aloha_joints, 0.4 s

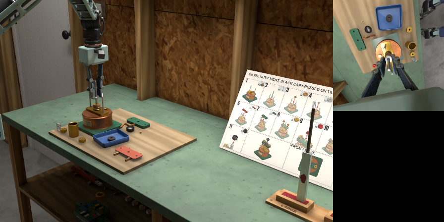R joints 20 50 46 93 -41 56 -50, 555 101 159, -1 0 -100, -100 1 1, 22. Torso joints 427. Base. Camera -305 -1131 650, 66 66 -36, 70 -71 0
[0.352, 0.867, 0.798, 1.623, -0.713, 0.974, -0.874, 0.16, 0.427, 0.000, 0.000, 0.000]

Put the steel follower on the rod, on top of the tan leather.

[0.348, 0.910, 0.788, 1.634, -0.763, 0.934, -0.841, 0.00, 0.428, 0.000, 0.000, 0.000]
